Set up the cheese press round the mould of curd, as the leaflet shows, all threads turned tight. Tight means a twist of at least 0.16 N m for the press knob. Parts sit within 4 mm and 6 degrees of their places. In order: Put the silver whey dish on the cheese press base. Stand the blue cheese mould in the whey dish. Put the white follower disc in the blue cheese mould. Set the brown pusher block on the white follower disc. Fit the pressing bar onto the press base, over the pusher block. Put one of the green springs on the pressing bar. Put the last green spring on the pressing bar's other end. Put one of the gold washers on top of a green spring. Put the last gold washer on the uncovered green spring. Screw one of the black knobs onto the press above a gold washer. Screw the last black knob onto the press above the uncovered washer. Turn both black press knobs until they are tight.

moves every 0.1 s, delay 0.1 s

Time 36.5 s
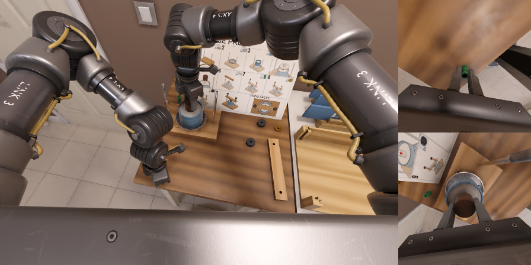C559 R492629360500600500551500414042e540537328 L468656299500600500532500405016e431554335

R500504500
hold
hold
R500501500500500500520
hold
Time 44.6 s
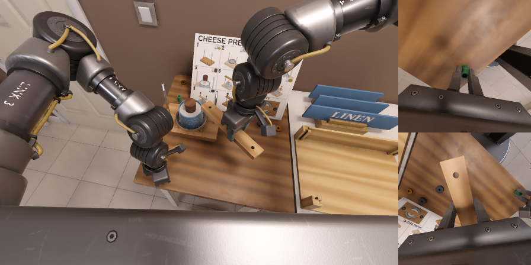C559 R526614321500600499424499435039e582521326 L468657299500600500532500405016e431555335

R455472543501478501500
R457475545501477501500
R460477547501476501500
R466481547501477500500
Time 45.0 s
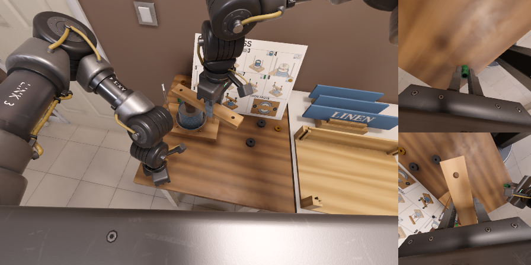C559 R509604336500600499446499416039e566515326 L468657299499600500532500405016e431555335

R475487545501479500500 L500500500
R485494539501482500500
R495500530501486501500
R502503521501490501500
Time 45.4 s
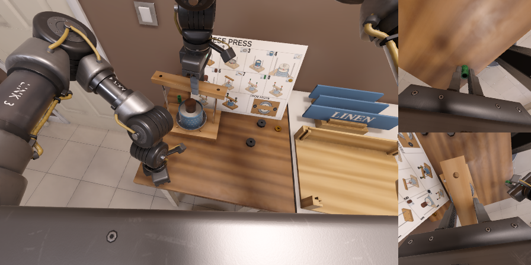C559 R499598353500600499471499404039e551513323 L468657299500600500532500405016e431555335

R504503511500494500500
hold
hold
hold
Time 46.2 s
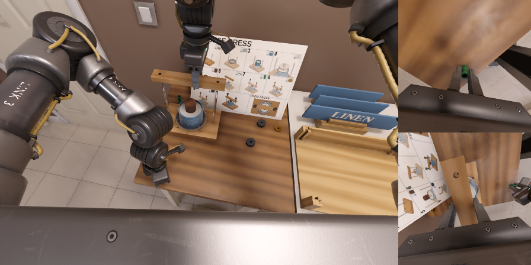C559 R499599359500600499480499402039e548514323 L468657299499600500532500405016e430555335

R501506499501500501500
R501509499
R500511499
R500512499500501500500
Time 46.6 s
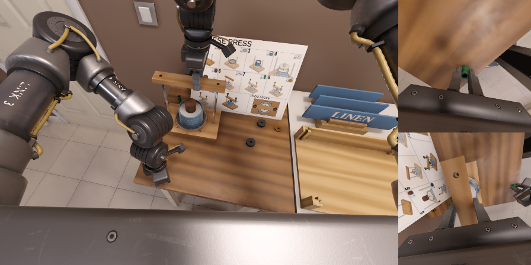C559 R499602358499600500481500402039e549515324 L468657299500600500532500405016e430555335

R500512500
R500508500
R500505500
hold
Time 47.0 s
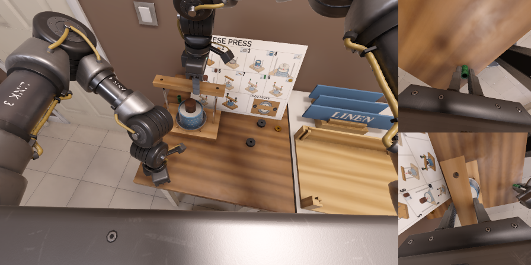C559 R499606358499600500480500402039e549518325 L468657299500600500532500405016e431555335

R500501500
hold
hold
R500504500
R500509500
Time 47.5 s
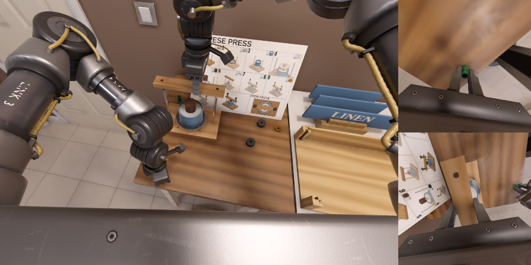C559 R499607358499600500480500402039e549518325 L468657299500600500532500405016e430555335

R500516500
R500520500
R500525500e498515504
R500528500e497516504
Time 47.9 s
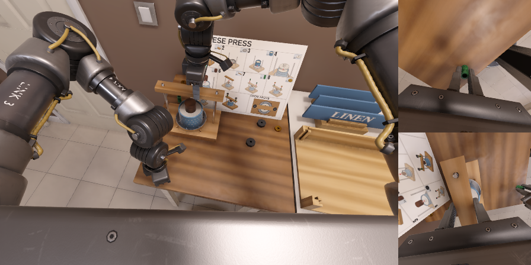C559 R499613359500600500480500402039e549522326 L468657299500600500532500405016e430555335

R500526500
R500521500
R500514500
R501509499
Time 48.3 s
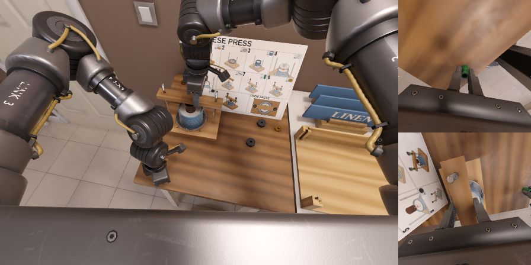C559 R499622358500600500480500402039e548527328 L468657299500600500532500405016e431554335

R500504500
hold
hold
hold
R500501500500500500521 L500491500
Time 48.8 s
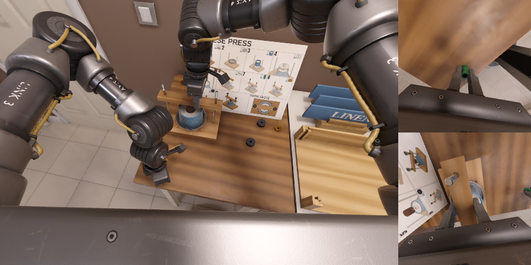C559 R499624359499600500480500402039e548529328 L468657299500600500532500405016e430555335

L500481501
L502467504
R500500500 L505458508
R500493500 L509447517
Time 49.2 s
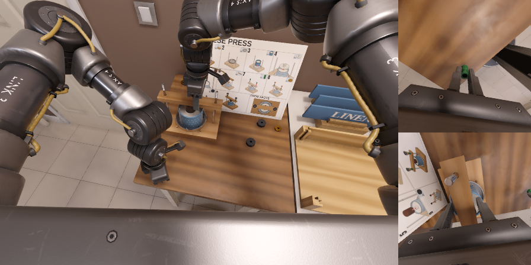C559 R499624358499600500480500402060e548529328 L468650299500600500532500405016e431548335

R501486499 L512441526e491435490
R504477499 L515439535
R511472499 L517442539
R526472498 L520444542
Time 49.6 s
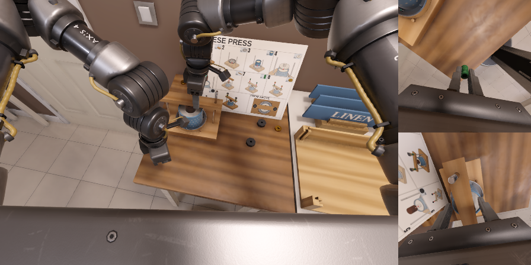C559 R499619358499600500480500402060e549526328 L472629308499600500532500405016e428525332

R543476497 L521446545
R556488496 L523448548e505463485
R562500496500500500500 L523451548
R561515496 L521458544
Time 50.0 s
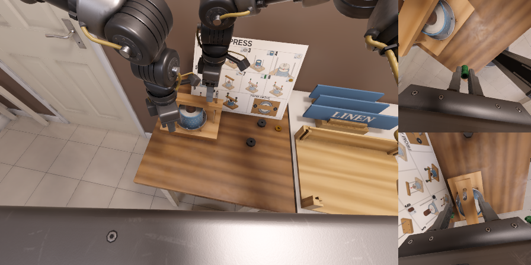C559 R516611357499600500480500402060e569518327 L481606328500600499532499405016e427506325

R556527496 L517466537
R548538497 L512475529
R541544498 L508482521
R533545498e522526502 L504491512
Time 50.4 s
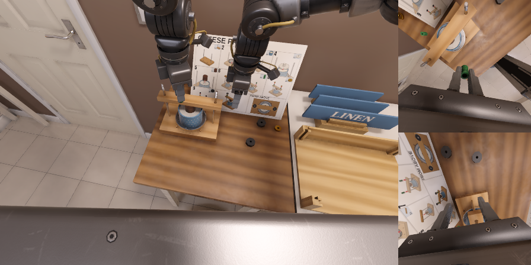C559 R534619356499600500480500402060e582522327 L486594340499600499532500405016e431502323

R524540498 L502496505
R515531498
R509523499
R504512500
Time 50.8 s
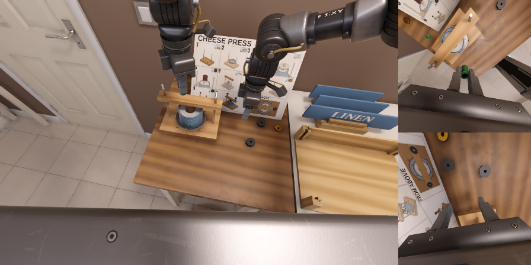C559 R545635355500600500480500402060e588532327 L488592343499600500532500405016e433501322

R502505500
hold
hold
hold
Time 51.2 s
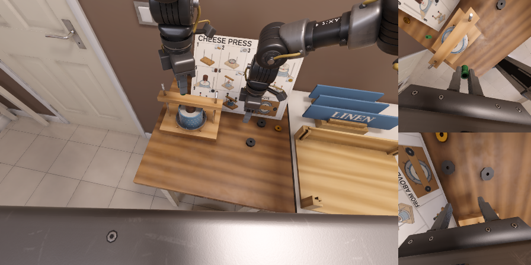C559 R546638355500600500480500402060e589534328 L488592343500600500532500405016e433501322

hold
B500500499
B505500489
B512500471
R502500501 L502501501 B520499453
B524499443
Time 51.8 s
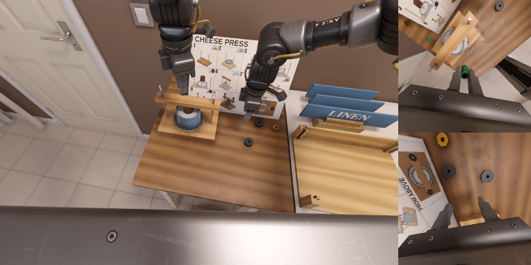C559 R546638356500600501480501402060e590534329 L488591343500600500532500405016e434501323

R504502502 B524499443
L502500501 B520499453
B512500471
hold
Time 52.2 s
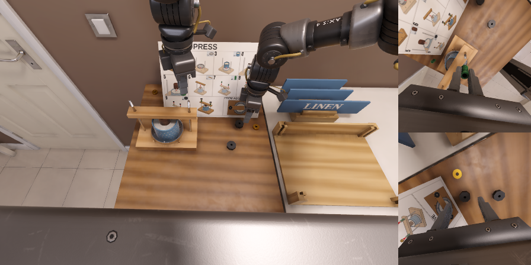C559 R546639355499600500480500402060e589534326 L488592343499600499532499405016e432501321

R495497497 L495498496
hold
hold
hold
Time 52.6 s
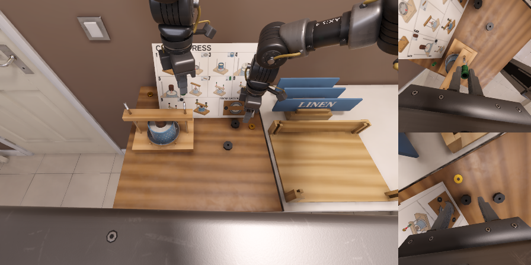C559 R546638356500600500480500402060e590534328 L488592343500600500532500405016e434501323

L502500501
hold
hold
hold
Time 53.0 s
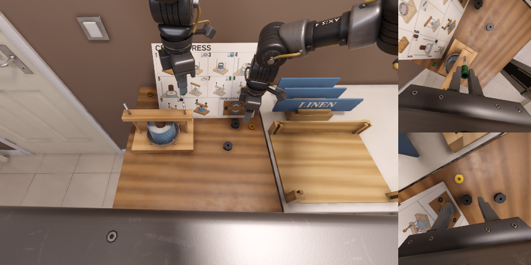C559 R546639355499600500480500402060e589534327 L488592343499600499532500405016e432501322

hold
hold
R504504500500499500488
R508508499500498500500
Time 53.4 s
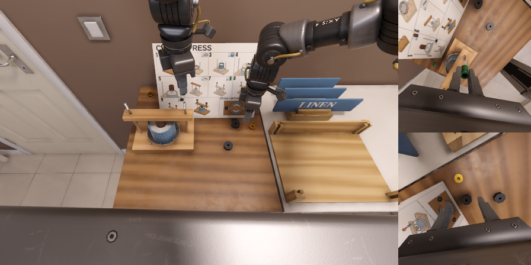C559 R546638355500600500480500402060e589534328 L488592343500600500532500405016e433501322

R514513499500497500500
R518516499500497500500
R521519499500496500500e516515497
R521519499500496500500e518520496
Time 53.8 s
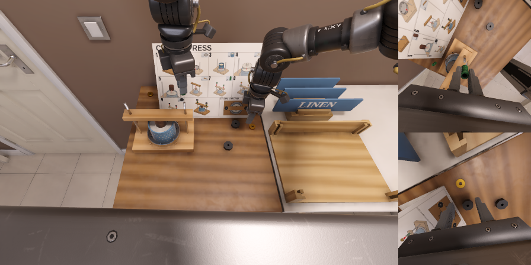C559 R551642355500600500483500401048e592537327 L488592343500600500532500405016e433501322

R517516499500496500500
R512512499500497500500
R506506500
L499500500
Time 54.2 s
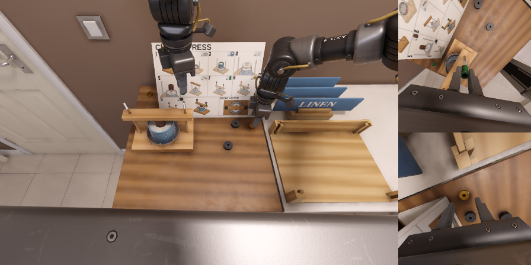C559 R557648355500600500488500401048e597542326 L488591343499600500532500405016e432501322

hold
hold
hold
hold
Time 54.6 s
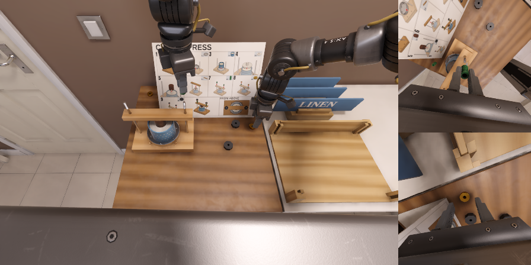C559 R558649355500600500488500401048e598543326 L488591343500600500532500405016e433501322

hold
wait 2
R500504500 L500504500
R500509499 L500509499
R500514499 L500513499
